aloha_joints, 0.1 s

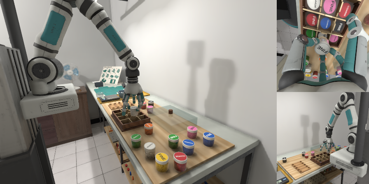R joints 14 18 128 1 33 30, 452 -94 983, 0 1 -100, 71 -70 0, 41, tips 0 -29 146, 90 -29 144, 16 22 147, -17 23 146, -90 -29 144. Torso joints 760. Base. Camera 138 -745 1264, 45 85 -25, 88 -48 -4
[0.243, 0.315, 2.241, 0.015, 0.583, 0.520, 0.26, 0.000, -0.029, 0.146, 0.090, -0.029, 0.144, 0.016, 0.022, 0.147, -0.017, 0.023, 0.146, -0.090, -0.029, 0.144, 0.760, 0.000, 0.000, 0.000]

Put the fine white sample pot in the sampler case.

[0.242, 0.327, 2.241, 0.003, 0.571, 0.526, 0.17, 0.000, -0.020, 0.142, 0.090, -0.029, 0.145, 0.009, 0.014, 0.142, -0.013, 0.017, 0.143, -0.089, -0.029, 0.145, 0.760, 0.000, 0.000, 0.000]
